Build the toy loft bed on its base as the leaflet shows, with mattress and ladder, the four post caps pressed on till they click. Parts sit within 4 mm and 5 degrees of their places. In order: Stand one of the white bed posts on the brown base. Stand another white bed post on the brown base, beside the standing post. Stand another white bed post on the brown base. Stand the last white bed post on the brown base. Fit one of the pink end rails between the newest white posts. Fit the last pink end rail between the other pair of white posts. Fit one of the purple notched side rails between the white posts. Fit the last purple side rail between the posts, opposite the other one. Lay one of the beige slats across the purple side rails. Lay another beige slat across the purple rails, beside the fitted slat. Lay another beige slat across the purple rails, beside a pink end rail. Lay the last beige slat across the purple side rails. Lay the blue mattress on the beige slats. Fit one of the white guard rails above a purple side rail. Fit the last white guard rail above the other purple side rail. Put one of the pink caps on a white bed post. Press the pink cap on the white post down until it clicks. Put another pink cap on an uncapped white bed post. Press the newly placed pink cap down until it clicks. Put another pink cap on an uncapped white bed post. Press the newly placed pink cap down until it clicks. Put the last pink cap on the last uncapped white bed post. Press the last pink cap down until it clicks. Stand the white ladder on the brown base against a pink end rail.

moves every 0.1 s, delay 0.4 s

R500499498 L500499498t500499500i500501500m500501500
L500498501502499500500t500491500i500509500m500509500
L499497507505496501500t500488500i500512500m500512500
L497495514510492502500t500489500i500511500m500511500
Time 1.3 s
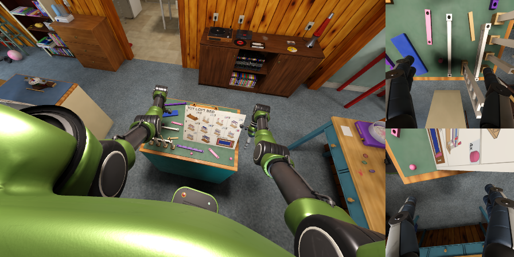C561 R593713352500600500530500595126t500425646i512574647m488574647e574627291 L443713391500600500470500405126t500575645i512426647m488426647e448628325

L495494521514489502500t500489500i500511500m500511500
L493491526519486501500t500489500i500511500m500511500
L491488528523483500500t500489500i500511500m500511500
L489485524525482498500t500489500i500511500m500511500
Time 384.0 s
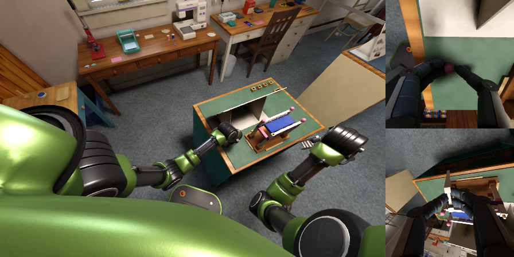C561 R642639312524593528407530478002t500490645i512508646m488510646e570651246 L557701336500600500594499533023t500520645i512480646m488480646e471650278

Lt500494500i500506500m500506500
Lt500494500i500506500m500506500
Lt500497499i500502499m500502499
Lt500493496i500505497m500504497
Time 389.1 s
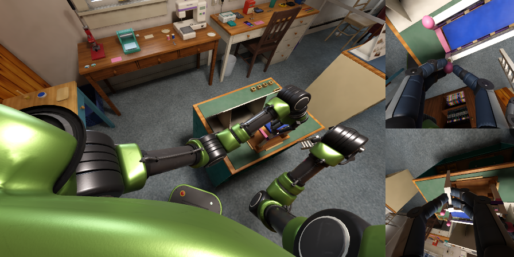C561 R641639312524593528407530478002t500490645i512508646m488509646e569651246 L602644329500600500599500490009t500513645i512487647m488488647e513620294

L498504499
L498502499
hold
hold
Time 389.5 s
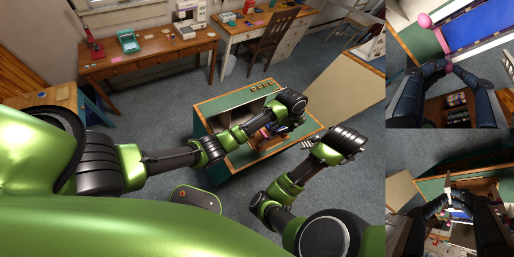C561 R641639312524593528407530478002t500490645i512508646m488509646e569651246 L602648329499600500599501489009t500513645i512487647m488488647e512621294

hold
hold
hold
Lt500495498i500505498m500503499
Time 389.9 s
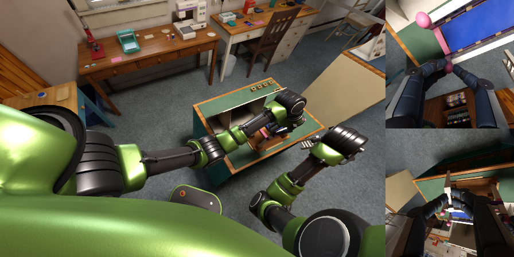C561 R641639312524593528407530478002t500490645i512508646m488509646e569651246 L602649329499600500599501489009t500513645i512487646m488488647e512621294

Lt500501500i500501500m500501500
Lt500502500i500498500m500498500
Lt500502500i500497500m500497500
Lt500503500i500496500m500496500
Lt500506500i500493500m500493500
Li500495500
Li500497500m500496500
hold
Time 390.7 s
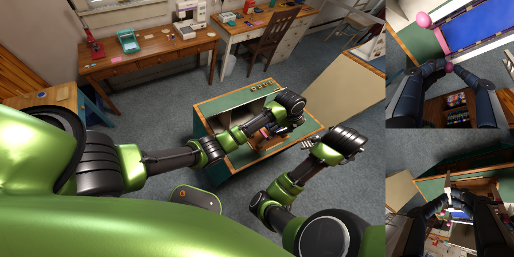C561 R641639312524593528407530478002t500490645i512508646m488509646e569651246 L602649329499600500599501489013t500516646i512485647m488486647e512621293

hold
hold
hold
L497491500500500501500
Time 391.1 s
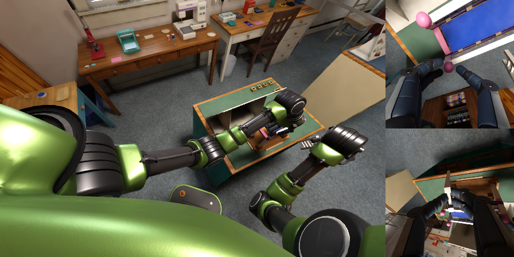C561 R641639312524593528407530478002t500490645i512508646m488509646e569651246 L602649329499600500599501489025t500521646i512479647m488479647e512621293

L494484500500500502500
L488481501500500503500
L482485501500500504500
L483494501
L487502501500500503500
L492508500
L496510500
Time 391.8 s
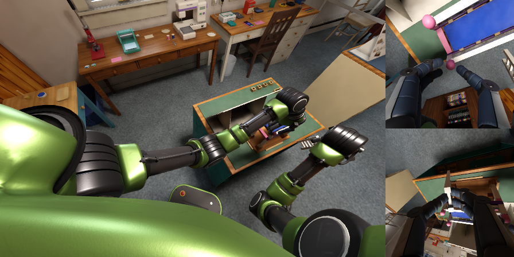C561 R641639312524593528407530478002t500490645i512508646m488509646e569651246 L601645329498600500599502489025t500522646i512479647m488479647e513620294

L497513499
L497515499
L497515499500500501500t500503501
hold
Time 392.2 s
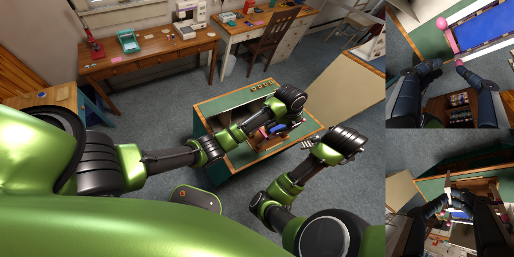C561 R641639312524593528407530478002t500490645i512508646m488509646e570651246 L597644330495600500599505489025t500521645i512479647m488479647e512621294

Lt500506503
Lt500507504
Lt500508504
Rt500509496i500494498 Lt500509505
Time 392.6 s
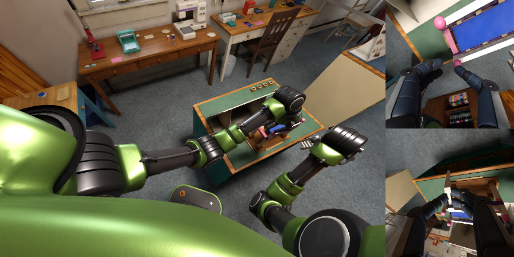C560 R642639313524593528407530478002t500490645i512508646m488509646e570651247 L597645330496600501599504489021t500518643i512479647m488479647e511622295

Lt500510505
Lt500511505
L497510499t500511504
L497503499t500511504
L500498499t500511504
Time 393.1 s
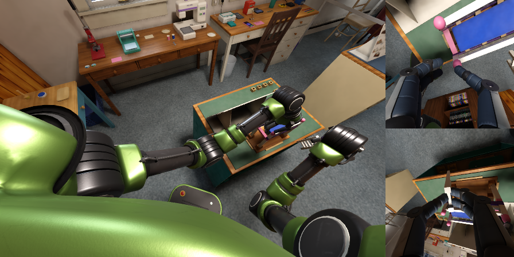C560 R642639313524593528407530478002t500490645i512508646m488509646e570651247 L597645330497600501599503489021t500517644i512479647m488479647e511622295

L505497498500500501500t500509503
L511499497500500499500
L514505497500500498500t500504500
L512510497499500497500t500495498
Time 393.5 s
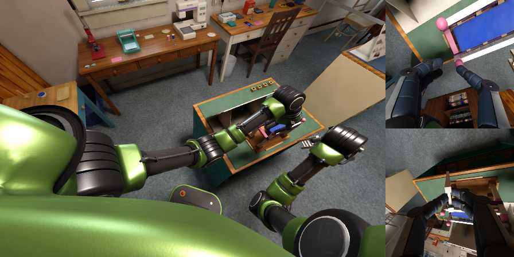C560 R642639313524593528407530478001t500490645i512509647m488509646e570651247 L597644330496600501599504489027t500523646i512479647m488479647e511622295

L507515498499500497500t500493497
L503514498t500493498
L500509499500500498500
L499504499
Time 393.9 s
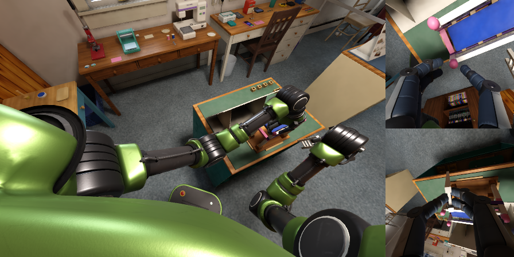C561 R641638312524593528407530478001t500490645i512509647m488509646e569651246 L600645329497600500599503489033t500529648i512479647m488479647e512620294

hold
Lt500494500i500505500m500506500
hold
Lt500494500i500505500m500506500
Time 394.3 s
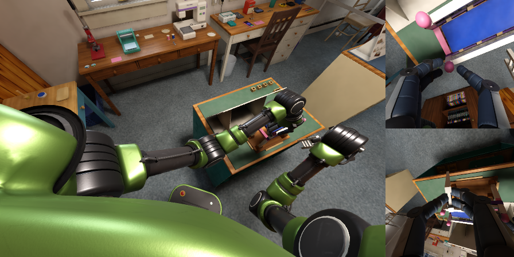C561 R641638312524593528407530478001t500490645i512509647m488509646e569651246 L602649329499600499599500489026t500522646i512479647m488479647e512621294

Lt500494500i500506500m500506500
Lt500494500i500505500m500506500
Lt500499499i500501499m500506499
Lt500497499i500503499m500502499
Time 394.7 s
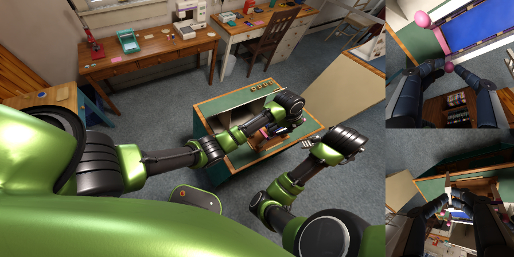C561 R641639312524593528407530478001t500490645i512509647m488509646e569651246 L602650329500600499599500489016t500517646i512483647m488484647e512622294

Ri500492497 Lt500493497i500505498m500504498
Lt500489496i500508498m500505498
Li500507498
Lt500491497m500506498
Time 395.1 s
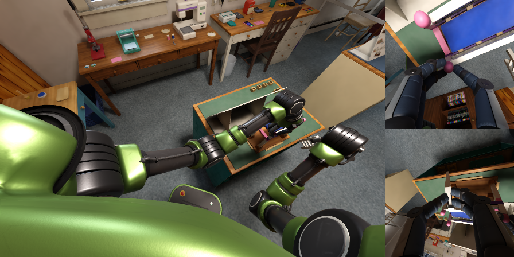C561 R641639312524593528407530478001t500490645i512509647m488509646e569651246 L602650329500600499599500489011t500515646i512485647m488488647e512622294

Lt500492497
Li500508497
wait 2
L499497500
L499495500
L498494500
L498496499
hold
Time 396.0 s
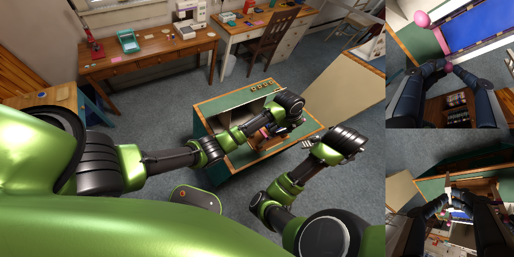C561 R641639312524593528407530478001t500490645i512508647m488509646e569651246 L602650329500600499599500489009t500513646i512486647m488488647e511622294

hold
hold
L499501499
L499503499t500494498i500506498m500505498
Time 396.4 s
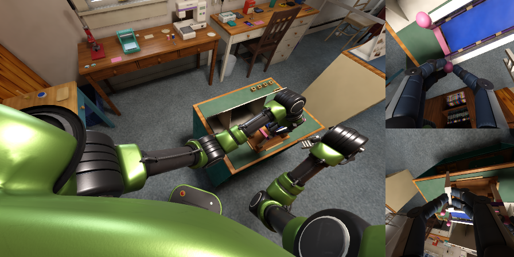C561 R641639312524593528407530478001t500490645i512508647m488509646e569651246 L602649329500600499599500489009t500513646i512486647m488488647e512621294

Lt500498499i500502499m500502499
Lt500501500i500499500m500499500
Lt500502500i500498500m500498500
Lt500503500i500497500m500496500
Lt500504500i500496500m500495500
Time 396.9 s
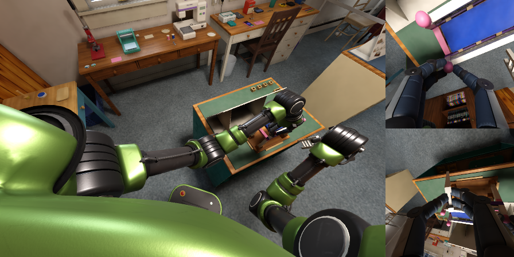C561 R641639312524593528407530478001t500490645i512508647m488509646e569651246 L602650329500600499599500489009t500513646i512486647m488488647e512622294

Lt500506500i500494500m500492500
Li500497500m500495500
hold
Lt500501499
hold
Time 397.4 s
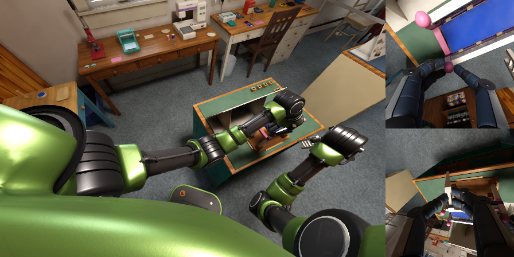C561 R641639312524593528407530478001t500490645i512508647m488509646e569651246 L602650329500600499599500489016t500517646i512482647m488485647e512622294

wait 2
L499490500
R500499501 L499480500
R506497509500501499500 L498470501
R514496520500502499500 L495468503500499500500
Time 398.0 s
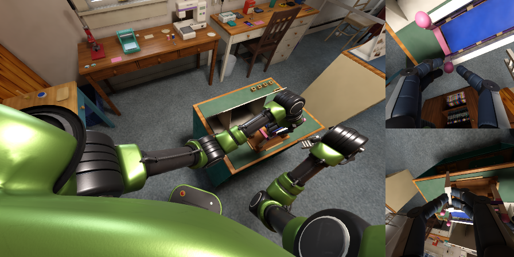C561 R641639312524593528407530478001t500490645i512508647m488509646e569651246 L602650329500600499599500489025t500521645i512479647m488480647e512622294

R523494535500502498500 L489474510501497498500
R529494548499502498500 L481484517502495497500
R530496558497502498500 L470494526504493495500
R527499564493500498500 L462500532504492494500
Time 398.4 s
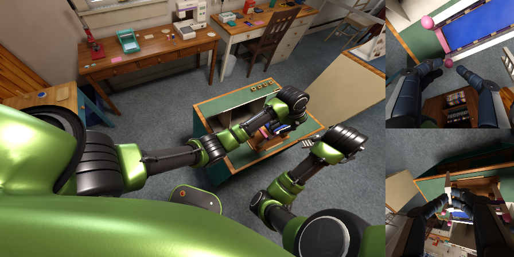C561 R642638313524593528407530479001t500490645i512508647m488509646e570651247 L602645329500600500599500489025t500522645i512479647m488480647e513620294

R519503567489498499500 L459502536505491493500
R511506568486495502500 L460503535504491493500
R501508562485494507500 L466502529504493495500
R493508553485493512500 L474502521503495496500
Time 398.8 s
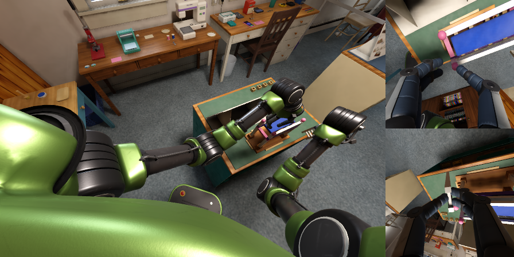C561 R652637330526593525407531480001t500490645i512508647m488509646e578646258 L596638336504600503600496495025t500522645i512479647m488480647e510622296

R486509539487493516500 L485501512502497498500
R482510527490494518500 L492500505
R484514516493495516500
R487517509496497512500 L498499499
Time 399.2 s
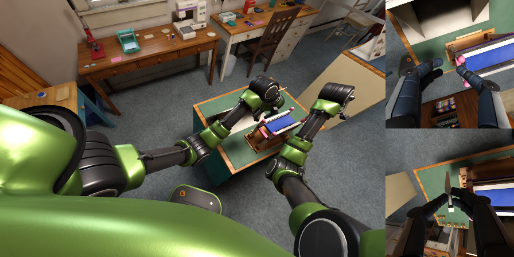C561 R657640352521597510407523471001t500490645i512508647m488509646e586634276 L584639347511599508599488504025t500522645i512479647m488480647e500629298

R492514504
hold
hold
hold
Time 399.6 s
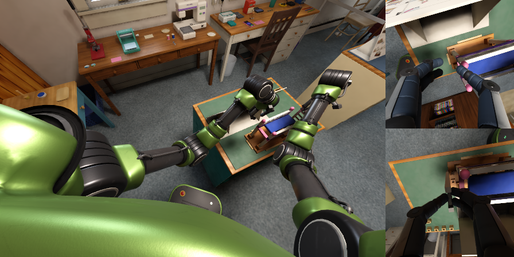C561 R651645361502600499407501463001t500490645i512508647m488509646e591623287 L581640349512599509599487506025t500522645i512479647m488480647e497631298

hold
hold
hold
hold
hold
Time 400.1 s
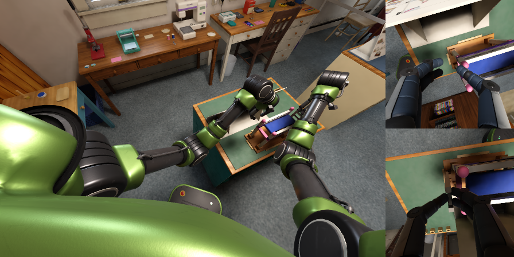C561 R650648362498600498407497462001t500490645i512508647m488509646e591622288 L581640349512599509599487506025t500522645i512479647m488480647e497631298

hold
hold
R498498499
hold
Rt500508497i500491496
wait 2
R499498499499500501500
R499498499498500502500
hold
R498498499
hold
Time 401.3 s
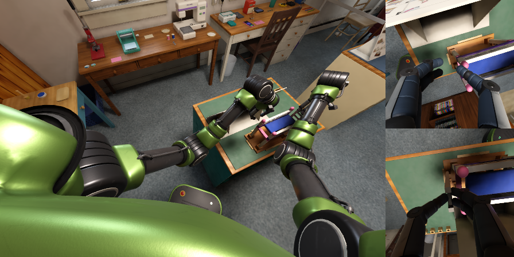C561 R650648362498600498407497462001t500490645i512508646m488509646e591622288 L581640349512599509599487506025t500522645i512479647m488480647e497631298

hold
hold
hold
R499499499
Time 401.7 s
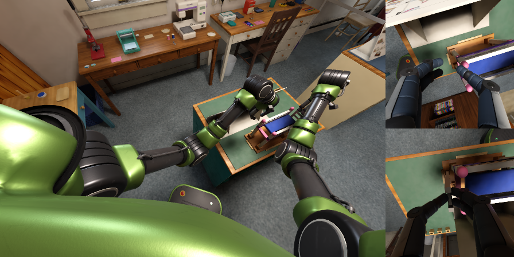C561 R650647362496600496407495463001t500490645i512508646m488509646e592621288 L581640349512599509599487506025t500522645i512479647m488480647e497631298

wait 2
R499503498501501500500
R499506498502501499500
R499508498
R498508499
R498507499
R498506500
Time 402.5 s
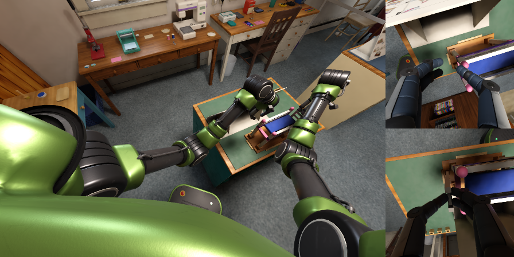C561 R650648362496600497407495463001t500490645i512508646m488509646e592621288 L581640349512599509599487506025t500522645i512479647m488480647e497631298

hold
hold
R499499499
hold
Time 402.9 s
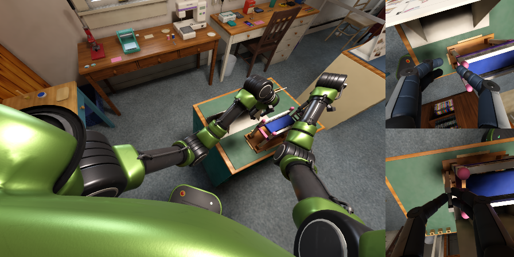C561 R650651361497600498407496463001t500490645i512508646m488509646e591623287 L581640349512599509599487506025t500522645i512479647m488480647e497631298

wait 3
R498505499
R498511499
R498514499
R499511499
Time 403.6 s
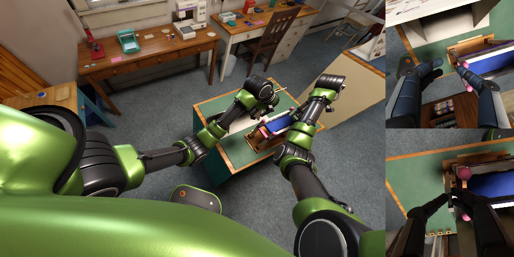C561 R650652361497600498407496463001t500490645i512508646m488509646e591623287 L581640349512599509599487506025t500522645i512479647m488480647e497631298

R499507499
hold
hold
hold
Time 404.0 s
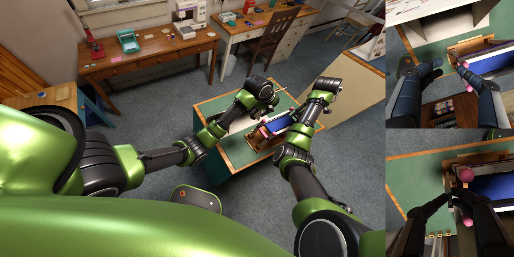C561 R650655361497600498407496463001t500490645i512508646m488509646e591624286 L581640349512599509599487506025t500522645i512479647m488480647e497631298

hold
Rt500504498i500496498m500497499
Rt500500501i500500501m500500501
Rt500498500i500502500m500502500
Rt500497500i500503500m500503500
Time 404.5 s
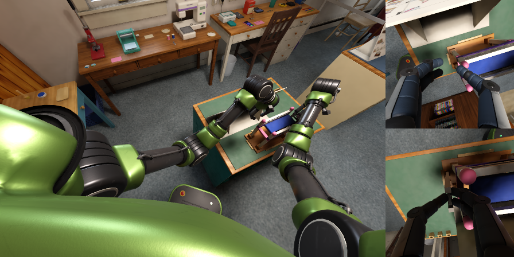C561 R650657362497600498407496463001t500490645i512508646m488509646e591625286 L581640349512599509599487506025t500522645i512479647m488480647e498631298

Rt500497499i500504499m500504499
Rt500494500i500507500m500506500
hold
hold
Ri500502500
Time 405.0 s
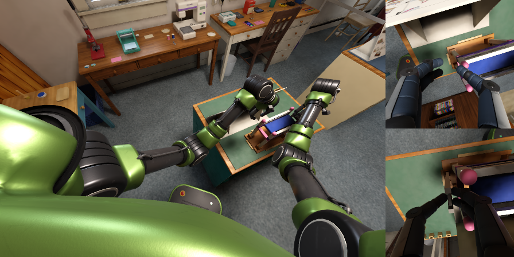C561 R650657361497600498407496463007t500487645i512510646m488512646e590625286 L581640349512599509599487506025t500522645i512479647m488480647e497631298

Rm500501500
hold
hold
R499487500 L495492497502500497500t500508500i500492499m500492499
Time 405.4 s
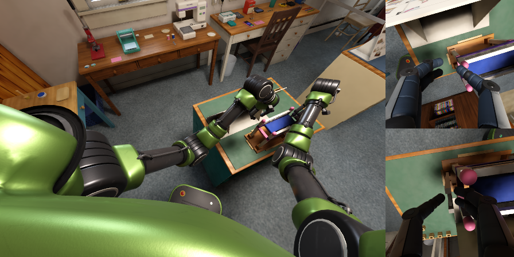C561 R650657361497600498407496463017t500482645i512516647m488517646e590625286 L581640349512599509599487506025t500522645i512479647m488480647e497631298

R499474500t500495500i500505500m500504500 L491484494504500495500t500513500i500488499m500487499
R500460503501500499500t500487500i500513500m500513500 L486474491507500491500m500489500
R501454506501500498500t500485500i500515500m500515500 L483470488508500490500t500506500m500493500
R505450513504500496500 L484471489508500490500
R509451518507500494500 L487477490506500492500
R510456516509500494500 L492485494
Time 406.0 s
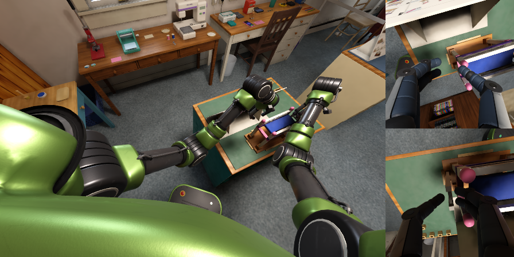C561 R650654362497600498407496463020t500481645i512518646m488518646e591624286 L580638349515598511599485506038t500528645i512473647m488474646e496632297

R508464510509500495500
R504477504
R501488501 L498499499
hold
